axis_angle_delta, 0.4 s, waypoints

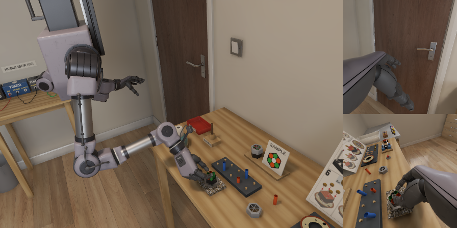R 383 -434 76, 69 -5 -72, -31 -92 -24, 8, tips 15 31 124, 22 63 126, 5 43 74, -11 40 66, -27 37 59. L 287 328 159, 75 -15 -65, -48 -79 -38, 96, tips 15 12 123, 26 -105 124, 5 -106 125, -16 -106 122, -40 -102 103. Base. Camera 106 -1078 753, 22 84 -50, 95 -30 -10

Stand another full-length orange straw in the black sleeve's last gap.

right position: 9.0 -11.7 -0.2; rotation: -0.04 0.00 1.00 17.7; gripper: 1.2; thumb: 0.0 -0.2 0.0; index: 0.0 0.3 0.0; middle: 0.0 0.0 0.0; ring: 0.0 0.0 0.0; little: 0.0 0.0 0.0
left position: 0.0 0.0 0.0
base: 0.0 0.0 0.0
